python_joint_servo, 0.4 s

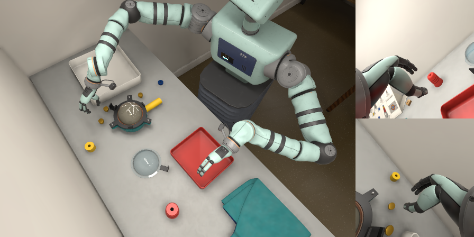R joints 98 69 -91 77 96 -57 55, 675 -333 152, 0 -1 -100, 100 -6 0, 35, tips 13 16 105, 18 63 105, 3 64 106. L joints 50 66 -41 129 34 -79 94, 564 199 167, 55 -5 -83, -83 7 -55, 50, tips 13 -8 104, 18 -70 106, 3 -71 105. Torso joints 195. Base. Camera 810 274 979, -36 -32 -88, -67 74 1
right.servo_j([1.710, 1.212, -1.583, 1.336, 1.683, -0.997, 0.958])
right.gripper.move(0.035)
right.move_thumb(0.013, 0.016, 0.105)
right.move_index(0.018, 0.063, 0.105)
right.move_middle(0.003, 0.064, 0.106)
left.servo_j([0.880, 1.152, -0.709, 2.246, 0.599, -1.377, 1.637])
left.gripper.move(0.050)
left.move_thumb(0.013, -0.008, 0.104)
left.move_index(0.018, -0.070, 0.106)
left.move_middle(0.003, -0.071, 0.105)
torso.move(0.195)
base.move(0.000, 0.000, 0.000)

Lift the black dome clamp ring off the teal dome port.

right.servo_j([1.719, 1.238, -1.585, 1.380, 1.668, -1.001, 0.986])
right.move_thumb(0.013, 0.015, 0.105)
left.servo_j([0.873, 1.166, -0.698, 2.275, 0.609, -1.395, 1.650])
left.move_thumb(0.013, -0.007, 0.105)
left.move_index(0.018, -0.070, 0.105)
base.move(-0.044, 0.007, 0.001)
